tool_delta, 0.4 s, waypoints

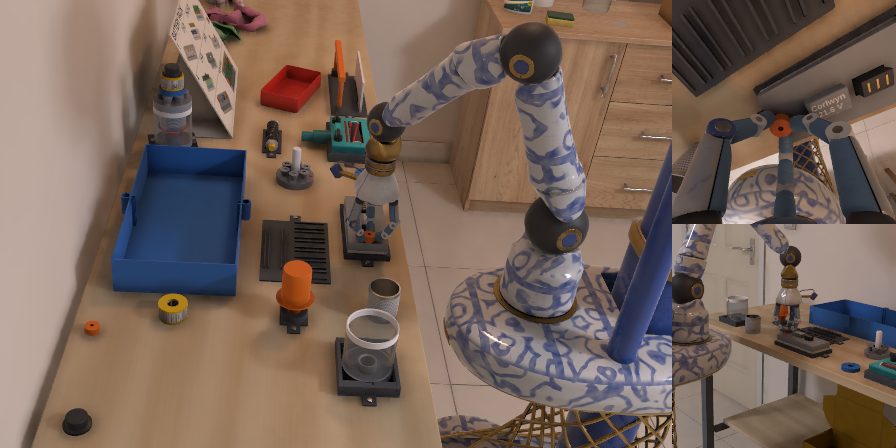R 158 939 1374, -1 100 -1, 83 1 55, 18, tips 0 -20 146, 11 9 144, -13 10 145. Base. Camera 994, 5 56 83, 100 -9 0

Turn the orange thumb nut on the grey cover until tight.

R499499500500500500488t500498500i500501500m499499500 B500499500
